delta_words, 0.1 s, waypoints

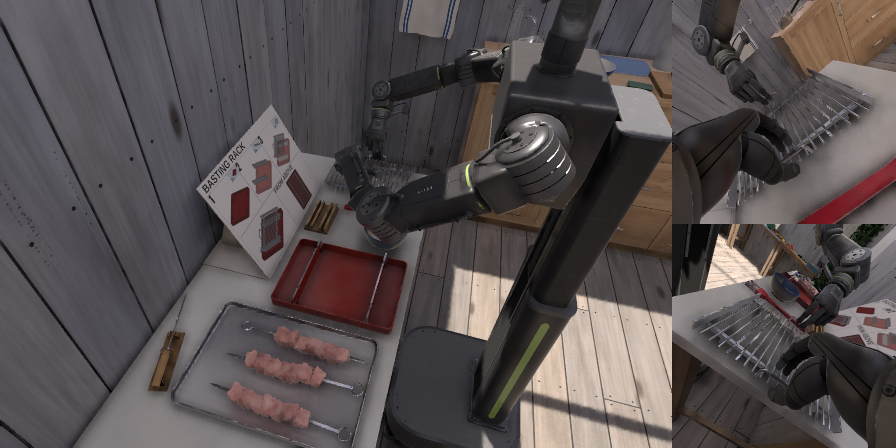R 156 808 1227, 2 99 -10, -30 -9 -95, 24, tips 13 21 104, 20 57 105, 5 58 105, -8 34 56, -18 33 51. L 100 807 1047, 7 100 7, -30 9 -95, 24, tips 12 -21 105, 20 -58 105, 5 -58 105, -9 -33 56, -18 -33 50. Base. Camera 858, 1 68 74, 100 -1 0

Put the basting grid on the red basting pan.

R down 12 near 1 tipaway 0 close 1t500501500i500499500r500500500l500501500 L left 1 down 12 tipaway 0 open 1t500500500i501499500m500500500r500500500l500500500 B500500500
